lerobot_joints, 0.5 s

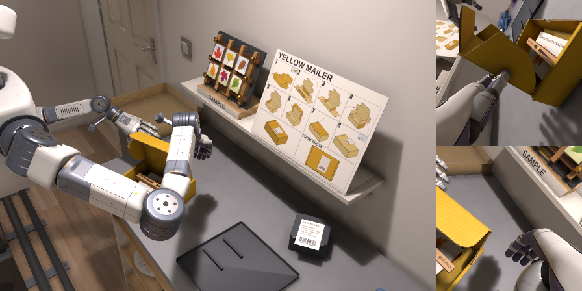R joints 56 53 -57 109 66 -70 24, 536 -189 1061, -15 5 -99, 88 46 -10, 54, tips 15 13 124, 21 81 125, 4 82 125, -12 83 122, -28 84 109. L joints 13 39 -24 105 66 -51 -64, 530 173 938, 46 -8 -89, -20 96 -19, 30, tips 57 -103 74, 27 -144 97, 4 -153 102, -18 -145 97, -40 -123 85. Torso joints 822. Base. Camera -53 -1118 1899, 49 65 -58, 79 -61 -1
{"right_j1.pos": 56.1, "right_j2.pos": 52.9, "right_j3.pos": -57.1, "right_j4.pos": 109.2, "right_j5.pos": 66.4, "right_j6.pos": -69.7, "right_j7.pos": 24.4, "right_grip.pos": 56, "right_thumb_x.pos": 14.8, "right_thumb_y.pos": 12.9, "right_thumb_z.pos": 124.4, "right_index_x.pos": 21.1, "right_index_y.pos": 81.2, "right_index_z.pos": 125.2, "right_middle_x.pos": 4.2, "right_middle_y.pos": 82.0, "right_middle_z.pos": 125.0, "right_ring_x.pos": -12.3, "right_ring_y.pos": 82.5, "right_ring_z.pos": 121.9, "right_little_x.pos": -27.8, "right_little_y.pos": 83.8, "right_little_z.pos": 109.3, "left_j1.pos": 12.6, "left_j2.pos": 38.7, "left_j3.pos": -23.6, "left_j4.pos": 105.2, "left_j5.pos": 66.5, "left_j6.pos": -51.2, "left_j7.pos": -63.8, "left_grip.pos": 31, "left_thumb_x.pos": 57.3, "left_thumb_y.pos": -103.3, "left_thumb_z.pos": 74.2, "left_index_x.pos": 26.7, "left_index_y.pos": -143.7, "left_index_z.pos": 96.5, "left_middle_x.pos": 4.3, "left_middle_y.pos": -153.2, "left_middle_z.pos": 102.2, "left_ring_x.pos": -17.8, "left_ring_y.pos": -144.8, "left_ring_z.pos": 97.3, "left_little_x.pos": -40.3, "left_little_y.pos": -122.7, "left_little_z.pos": 84.8, "t1.pos": 822.0, "forward.pos": 0.0, "left.pos": 0.0, "turn_left.pos": 0.0}

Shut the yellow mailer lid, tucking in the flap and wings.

{"right_j1.pos": 66.7, "right_j2.pos": 38.9, "right_j3.pos": -62.1, "right_j4.pos": 98.4, "right_j5.pos": 66.5, "right_j6.pos": -89.5, "right_j7.pos": 42.1, "right_grip.pos": 57, "right_thumb_x.pos": 14.6, "right_thumb_y.pos": 12.4, "right_thumb_z.pos": 124.4, "right_index_x.pos": 21.1, "right_index_y.pos": 81.6, "right_index_z.pos": 125.2, "right_middle_x.pos": 4.3, "right_middle_y.pos": 82.0, "right_middle_z.pos": 124.9, "right_ring_x.pos": -12.3, "right_ring_y.pos": 82.3, "right_ring_z.pos": 121.9, "right_little_x.pos": -27.8, "right_little_y.pos": 84.2, "right_little_z.pos": 109.1, "left_j1.pos": 12.3, "left_j2.pos": 39.4, "left_j3.pos": -22.3, "left_j4.pos": 109.3, "left_j5.pos": 63.1, "left_j6.pos": -55.6, "left_j7.pos": -52.0, "left_grip.pos": 31, "left_thumb_x.pos": 55.5, "left_thumb_y.pos": -104.6, "left_thumb_z.pos": 74.2, "left_index_x.pos": 27.1, "left_index_y.pos": -143.4, "left_index_z.pos": 96.6, "left_middle_x.pos": 4.3, "left_middle_y.pos": -153.2, "left_middle_z.pos": 102.1, "left_ring_x.pos": -17.9, "left_ring_y.pos": -144.9, "left_ring_z.pos": 97.2, "left_little_x.pos": -40.9, "left_little_y.pos": -122.9, "left_little_z.pos": 84.2, "t1.pos": 822.8, "forward.pos": 0.0, "left.pos": 0.0, "turn_left.pos": 0.0}
